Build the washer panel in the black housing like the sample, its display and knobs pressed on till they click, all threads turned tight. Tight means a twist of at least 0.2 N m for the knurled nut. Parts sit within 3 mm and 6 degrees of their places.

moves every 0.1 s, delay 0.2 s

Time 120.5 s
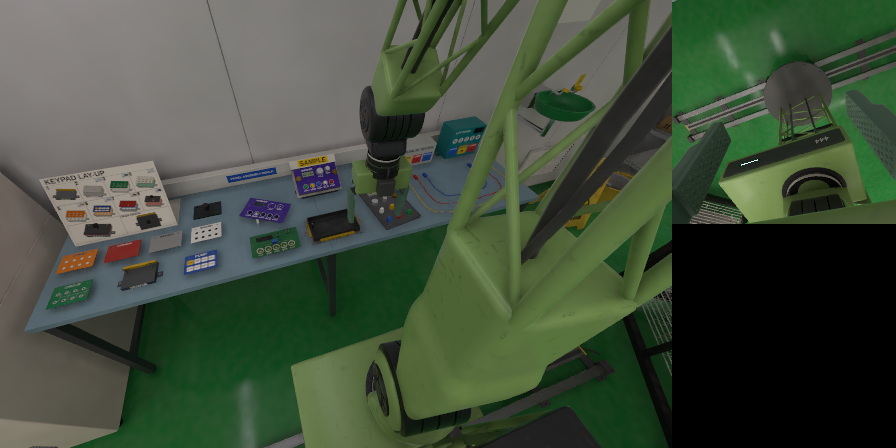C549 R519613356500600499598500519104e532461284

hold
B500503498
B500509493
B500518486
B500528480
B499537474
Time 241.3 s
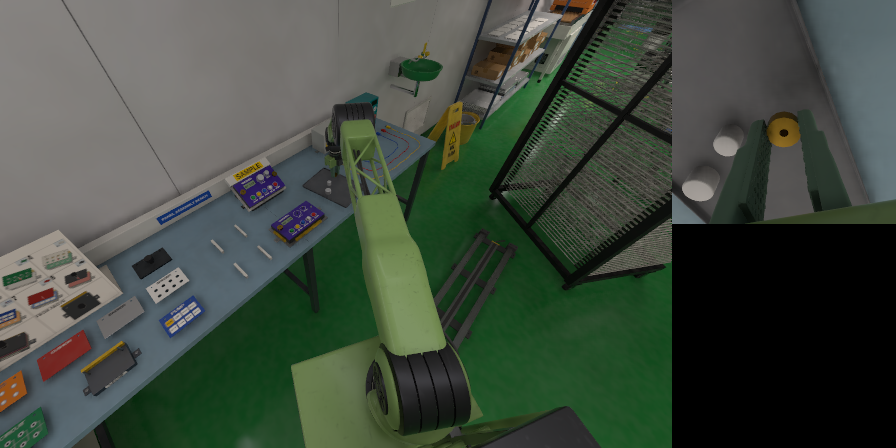C549 R494727536500600500570500571024e509600441

R482490461499484500500
R481495459499483499500
R481495458500482499500
R481495458500482500500
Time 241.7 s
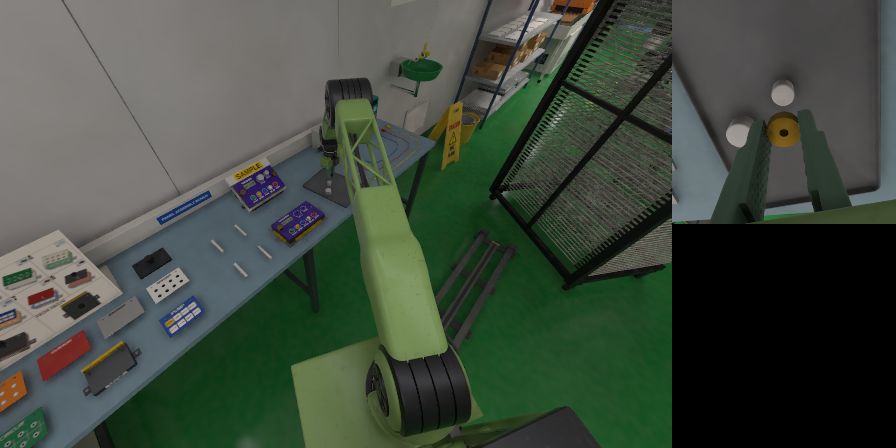C549 R487719521500600500553500585024e505581436

R481496459499483500500
R480496459499483500500
R481495458499482500500
R481495458499482500500
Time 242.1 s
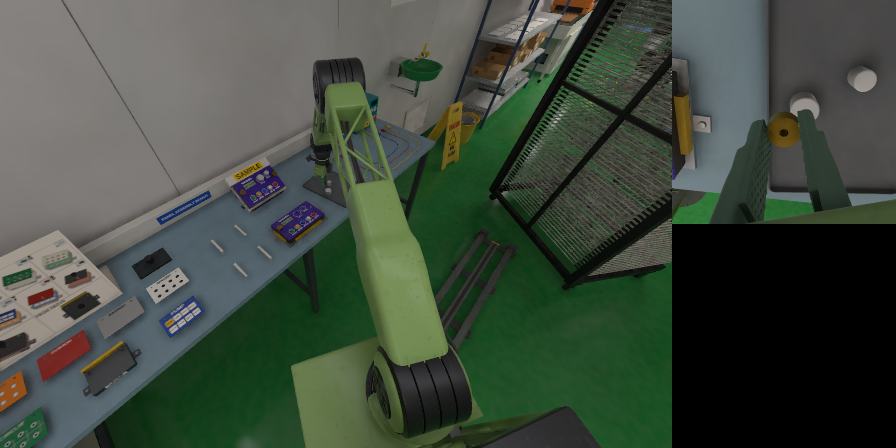C549 R478717500500600501525499597024e496565427

R481496459499483500500
R481496460500483500500
R482496462500484500500
R487500473499489500500
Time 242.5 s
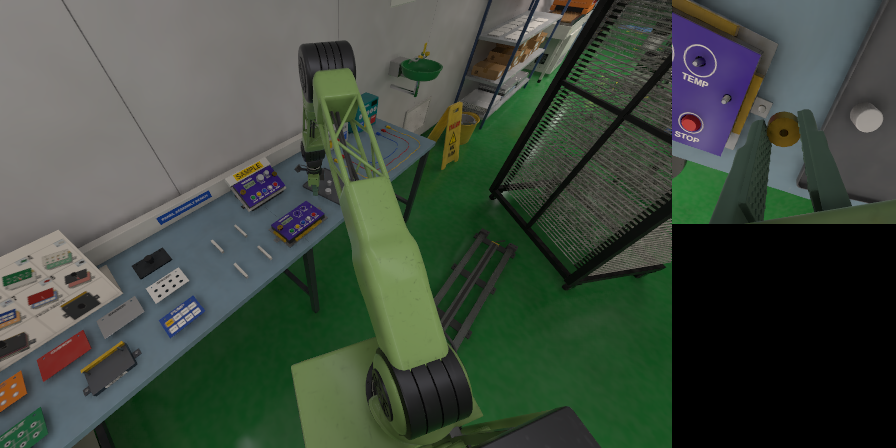C549 R470715484500600500501500600024e490557422

R492505484499493500500
R497505493
hold
hold
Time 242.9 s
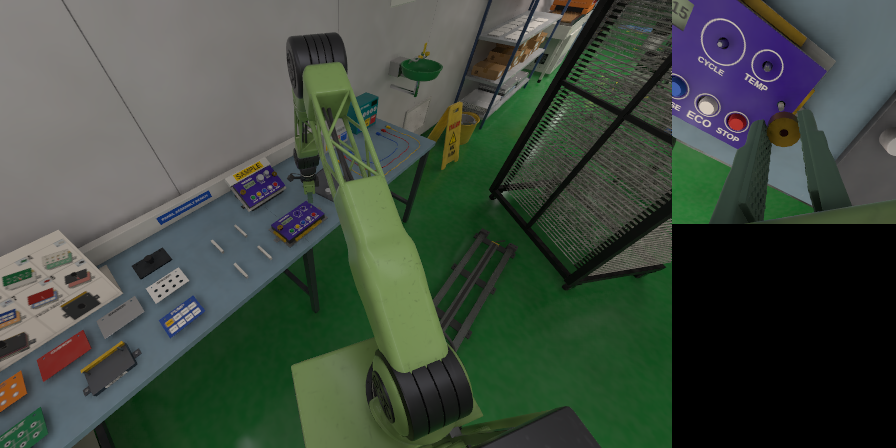C549 R465716473500600500486500599024e485552418

hold
R501509500
R501516500
R500517500
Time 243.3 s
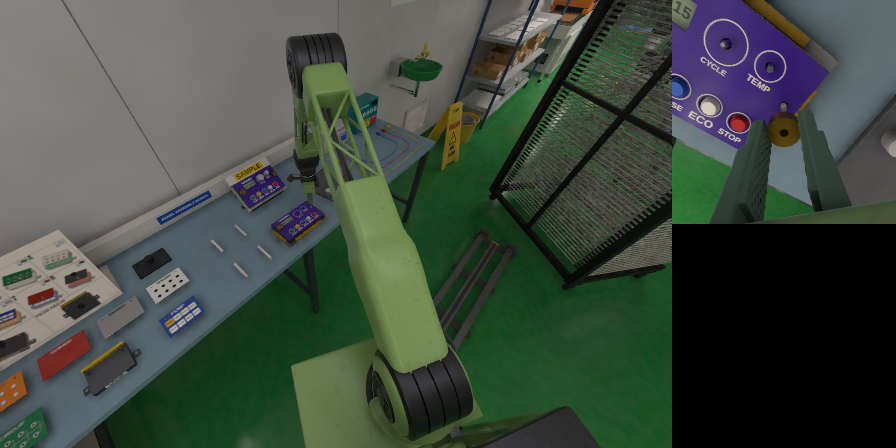C549 R465716473500600500486500599024e484552418

R500513500
R500511500
R500511500
hold
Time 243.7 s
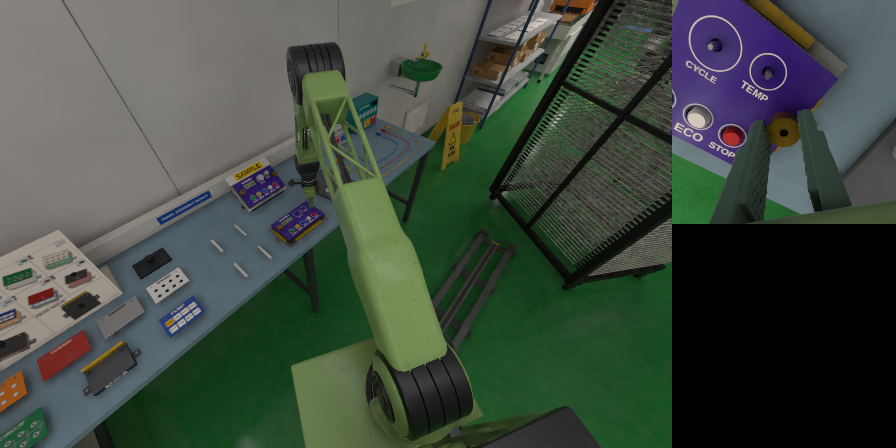C549 R466723473500600500486500599024e484557421

hold
hold
R500502500500517500500
R500502500500535500500
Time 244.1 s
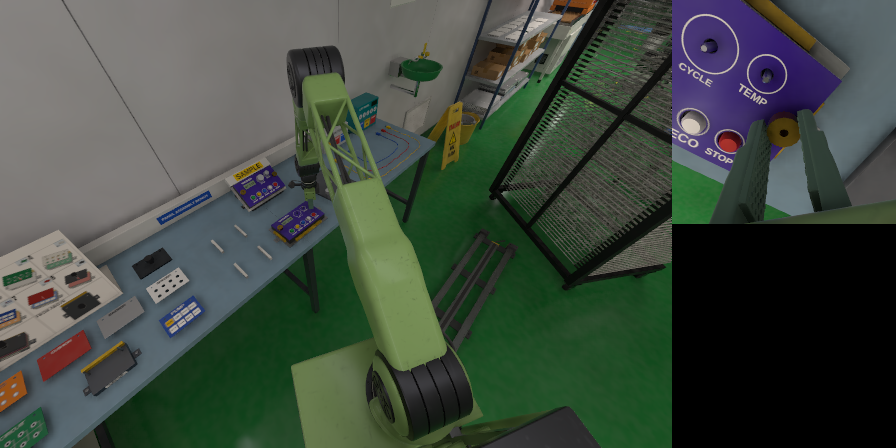C549 R465725473500600500486500599024e483559421

R500502500500540500500
R500502500500540500500
R500502500500541500500
R500502500500541500500
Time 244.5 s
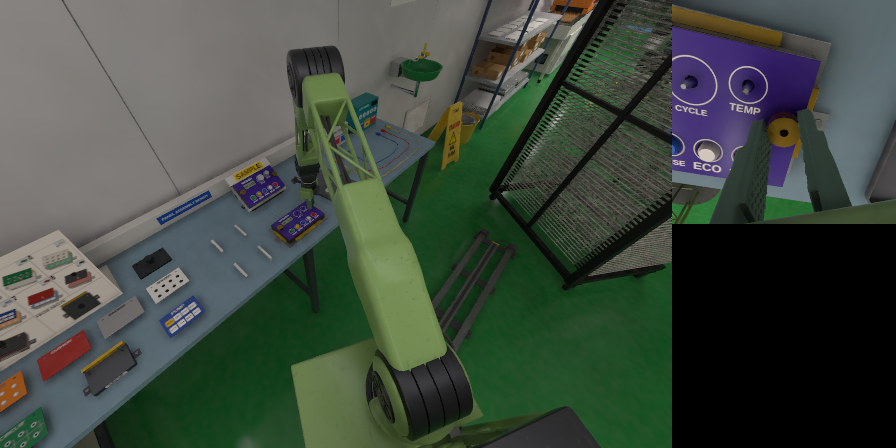C549 R465725473500600500534500594024e483559421

R500502500500541500500
R500502500500541500500
R500502500500541500500
R500502500500541500500
